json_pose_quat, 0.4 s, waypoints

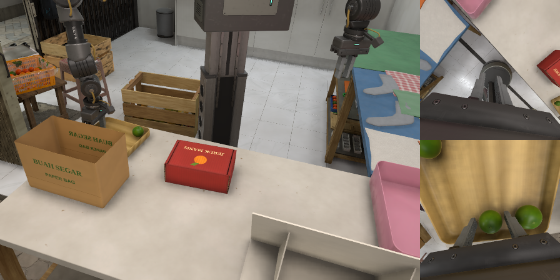R 177 -600 790, 0 0 -100, 86 -50 0, 60. L 458 221 1122, 0 0 -100, 2 -100 0, 22. Base. Camera 1322 -483 1533, -79 24 -57, 25 97 6
{"right": {"position": [0.177, -0.600, 0.790], "rotation": [0.002, -0.867, -0.498, -0.002], "gripper": 0.060}, "left": {"position": [0.458, 0.221, 1.122], "rotation": [0.000, -1.000, -0.012, -0.001], "gripper": 0.022}, "base": [0.000, 0.000, 0.000]}

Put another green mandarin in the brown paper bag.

{"right": {"position": [0.177, -0.600, 0.791], "gripper": 0.055}, "left": {"position": [0.459, 0.221, 1.122]}}
